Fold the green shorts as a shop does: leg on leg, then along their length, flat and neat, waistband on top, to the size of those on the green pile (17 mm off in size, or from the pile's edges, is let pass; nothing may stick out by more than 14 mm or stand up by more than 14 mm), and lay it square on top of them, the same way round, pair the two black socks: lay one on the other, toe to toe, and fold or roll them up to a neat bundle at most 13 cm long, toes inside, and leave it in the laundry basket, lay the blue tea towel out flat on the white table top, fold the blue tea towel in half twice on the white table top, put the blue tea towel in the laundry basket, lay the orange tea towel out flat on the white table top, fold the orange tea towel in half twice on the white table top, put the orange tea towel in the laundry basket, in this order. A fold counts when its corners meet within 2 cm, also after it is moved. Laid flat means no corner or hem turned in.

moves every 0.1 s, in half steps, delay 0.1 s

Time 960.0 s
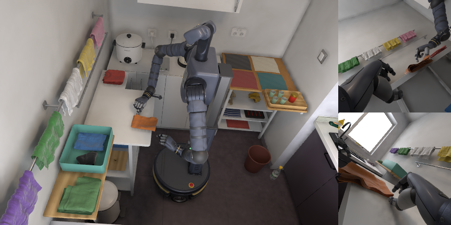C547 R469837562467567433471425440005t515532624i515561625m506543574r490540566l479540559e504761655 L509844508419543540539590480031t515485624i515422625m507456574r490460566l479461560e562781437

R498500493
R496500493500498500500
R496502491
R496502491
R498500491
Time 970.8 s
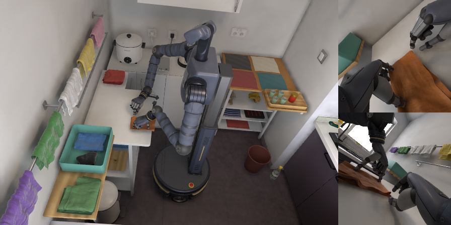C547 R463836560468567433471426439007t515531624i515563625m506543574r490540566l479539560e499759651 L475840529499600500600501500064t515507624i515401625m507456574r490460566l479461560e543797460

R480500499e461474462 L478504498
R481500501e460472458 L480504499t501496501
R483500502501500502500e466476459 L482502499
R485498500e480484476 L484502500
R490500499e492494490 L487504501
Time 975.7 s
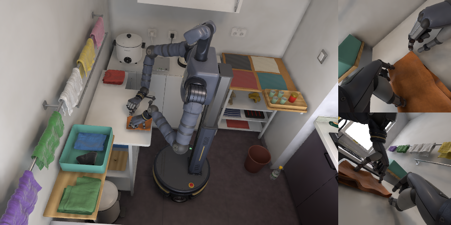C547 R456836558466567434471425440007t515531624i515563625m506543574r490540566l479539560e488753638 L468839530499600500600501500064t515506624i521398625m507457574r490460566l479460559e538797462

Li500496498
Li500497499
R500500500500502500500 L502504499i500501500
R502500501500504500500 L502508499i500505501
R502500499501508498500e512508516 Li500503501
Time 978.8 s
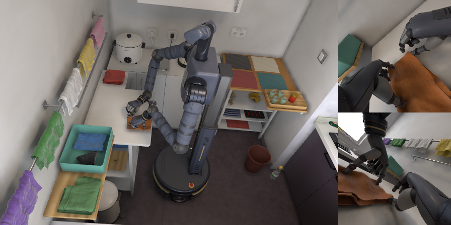C547 R453836551456567441460426446007t515531624i515563625m506543574r490540566l479539560e499764645 L468840530499600500600501500064t515507624i521399625m507457574r490460566l479460559e539797462

R498500493
R499500496
hold
hold
hold
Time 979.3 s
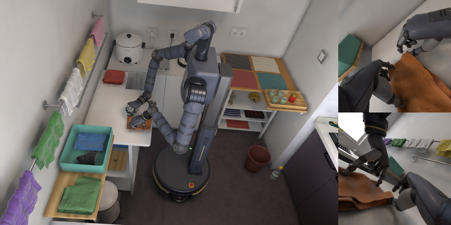C547 R453836550456567441460426446007t515531624i515563625m506543574r490540566l479539560e498765644 L468840530499600500600501500064t515507624i521399625m507457574r490460566l479460559e539797462

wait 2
R498498499
R498496501
R498494501
R499492502
R499492502
R498492501
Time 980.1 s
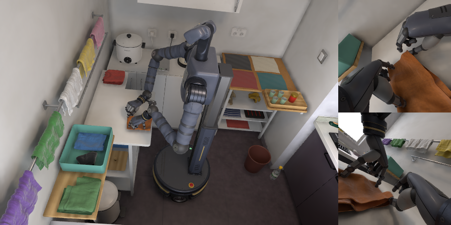C547 R453834550456567441460426446007t515531624i515563625m506543574r490540566l479539560e498764645 L468840530499600500600501500064t515507624i521399625m507457574r490460566l479460559e539797462

R498494501
R499496502
R499496502
hold
hold
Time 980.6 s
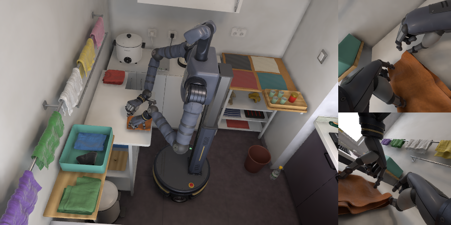C547 R453833551456567441460426446007t515531624i515563625m506543574r490540566l479539560e498763646 L468840530499600500600501500064t515507624i521399625m507457574r490460566l479460559e539797462

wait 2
R498502499
R496502499498500501500
R494500498
R492500498500500500500
R490500499
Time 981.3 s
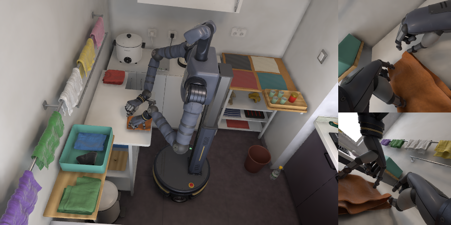C547 R452833551455566440460425447007t515531624i515563625m506543574r490540566l479539560e498763645 L468840530499600500600501500064t515507624i521399625m507457574r490460566l479460559e539797462

R490502499
R492502498
R492500498
R490500497
R490502497
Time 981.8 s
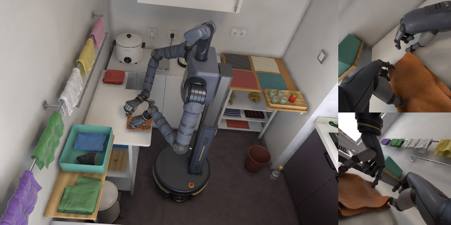C547 R450833550455567440460425447007t515531624i515563625m506543574r490540566l479539560e497763644 L468840530499600500600501500064t515507624i521399625m507457574r490460566l479460559e539797462

R490502497
R492502500
R494502500
R496502499
hold
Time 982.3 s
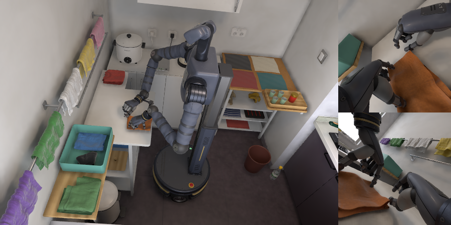C547 R448834550455567440460425447007t515531624i515563625m506543574r490540566l479539560e497763643 L468840530499600500600501500064t515507624i521399625m507457574r490460566l479460559e539797462

R498500499
hold
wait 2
R500492500502500499500
R498486499505500497500
R498480501507502496500
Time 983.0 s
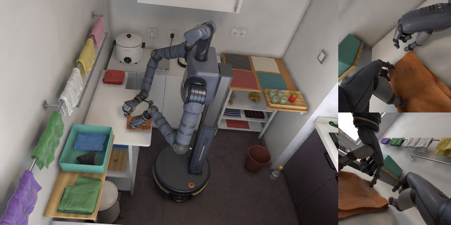C547 R447833550456567441460426446007t515531624i515563625m506543574r490540566l479539560e496763643 L468840530499600500600501500064t515507624i521399625m507457574r490460566l479460559e539797462

R499480502508502494500
R507484498508500492500
R511490497511500491500
R520494495510500492500
R529498493510498492500e498488508
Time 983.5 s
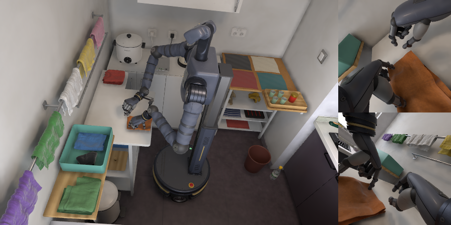C547 R449829550459574447455433441007t515531624i515563625m506543574r490540566l479539560e496758647 L468840530499600500600501500064t515507624i521399625m507457574r490460566l479460559e539797462

R528502495508498494500
R524504496505500495500
R522510496505500497500
R520512495505500497500
R516510496503500497500
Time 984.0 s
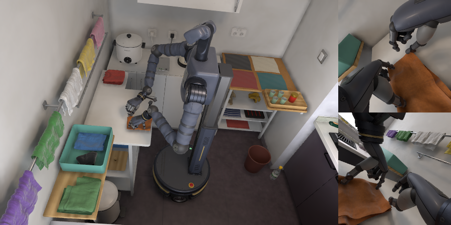C547 R455830549463579451452439437007t515531624i515563625m506543574r490540566l479539560e497757649 L468840530499600500600501500064t515507624i521399625m507457574r490460566l479460559e539797462

R511508497
hold
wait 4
R498500499
hold
hold
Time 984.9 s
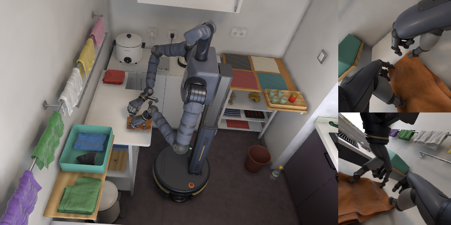C547 R458832548464581453451441436007t515531624i515563625m506543574r490540566l479539560e497758649 L468840530499600500600501500064t515507624i521399625m507457574r490460566l479460559e539797462

hold
R500504500
R500508500
R500510500
R498512499
R500516500
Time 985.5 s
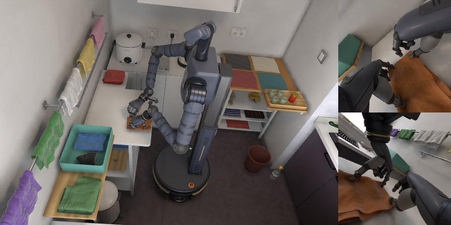C547 R458833548464581453452441436007t515531624i515563625m506543574r490540566l479539560e497759648 L468840530499600500600501500064t515507624i521399625m507457574r490460566l479460559e539797462

R501516498501500498500
R501516498
R501514498
R500512500
R500508500t500499501e495500495
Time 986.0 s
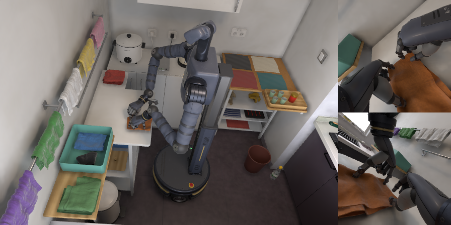C547 R458837548465581453451441436006t515532623i515563625m506543574r490540566l479539560e498761647 L468840530499600500600501500064t515507624i521399625m507457574r490460566l479460559e539797462

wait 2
Rt500495501
hold
Rt500494501
R498504499t500494502
R496504499t500493502
R494504500t500493502
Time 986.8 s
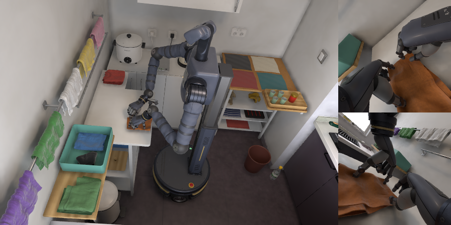C547 R458838548465581453451441436004t515534624i515563625m506543574r490540566l479539560e497761646 L468840530499600500600501500064t515507624i521399625m507457574r490460566l479460559e539797462

R492506500t500492502
R490506499
R490506499t498492502
R489506501
R489508501t497492501
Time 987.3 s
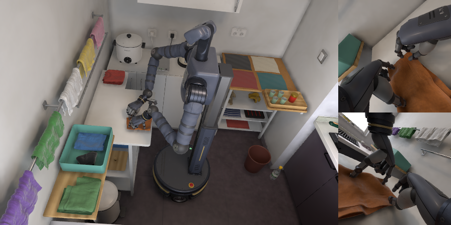C547 R457837548465581453451441436005t517533624i515563625m506543574r490540566l479539560e497761646 L468840530499600500600501500064t515506624i521399625m507457574r490460566l479460559e539797462

R489508501502500501500
R489508501t496491501
R489506501
Rt495491501
Rt495491501
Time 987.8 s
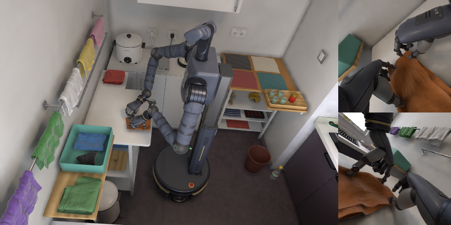C547 R455837548465581453451441435006t517532624i515563625m506543574r490540566l479539560e496761645 L469840530499600500600501500063t515506624i521399625m507457574r490460566l479460559e539797462

hold
Rt494491501
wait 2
R495506503t494491501
Rt493491502
R494504500
R494504500
R493504502
R493504502
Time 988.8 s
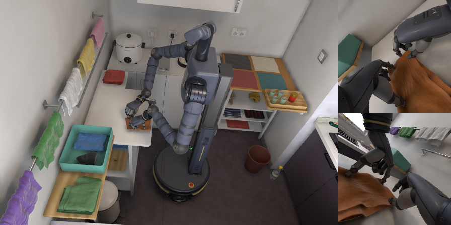C547 R454837547465581453451441435007t515530625i515563625m506543574r490540566l479539560e496761645 L469840530499600500600501500063t515506624i521399625m507457574r490460566l479460559e539797462

R491504502
R491502502
hold
R493502502t495494500
Rt495495499
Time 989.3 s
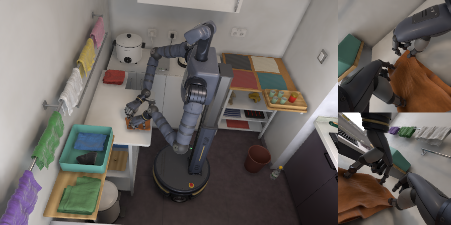C547 R453836547465581453451442435009t515529625i515563625m506543574r490540566l479539560e496760645 L468840530499600500600501500063t515506624i521399625m507457574r490460566l479460559e539797462

R495500503t495496499
Rt496497500
Rt497498500
Rt499499500
Rt499500500
Rt500501500
Rt501501500
R499494502
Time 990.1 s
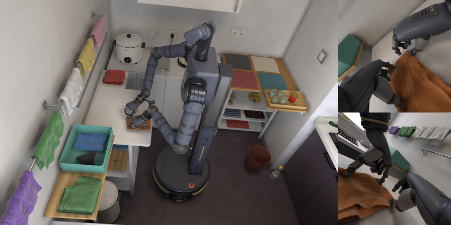C547 R453836548465581453451442435009t512529624i515563625m506543574r490540566l479539560e496760645 L468840530499600500600501500064t515506624i521399625m507457574r490460566l479460559e539797462

R501488504t502501500
R502480507t502502500
R504478509e498482514
R505480512e500482515
R506486514e504486516
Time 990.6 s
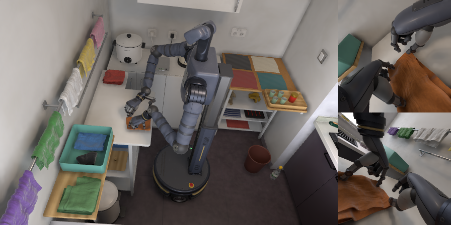C547 R454832549465581453451442435007t514531624i515563625m506543574r490540566l479539560e496758648 L468840530499600500600501500064t515506624i521399625m507457574r490460566l479460559e539797462

R510490517
R514494518
R516496519
R518496517
R519496520
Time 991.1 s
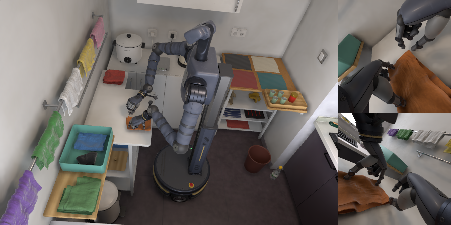C547 R457830554465581453451441435007t514531624i515563625m506543574r490540566l479539560e498755652 L468840530499600500600501500064t515507624i521399625m507457574r490460566l479460559e539797462

R521496520
R523498521
R523498521e512492518
R520500518
R513500512
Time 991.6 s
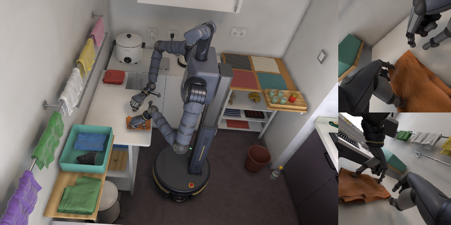C547 R462829559465581453451442435007t514531624i515563625m506543574r490540566l479539560e502753658 L468840530499600500600501500064t515507624i521399625m507457574r490460566l479460559e539797462

R509500507
R501500502
hold
hold
R506500500498498499500t501495500i500505500 L502502499
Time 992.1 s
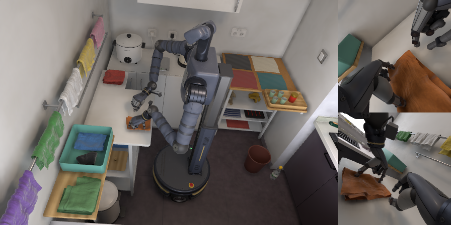C547 R464829561465581453451442435007t514531624i515563625m506543574r490540566l479539560e503753660 L468840530499600500600501500064t515507624i521399625m507457574r490460566l479460559e539797462

R516500500t501491500i500509500 L502494499
R527498501498498501500 L502484499
R531496500499496502500 L500474500
R533498501499496502500e525512515 L500474500
R531500500498496501500e525514513 L500478500500502500500
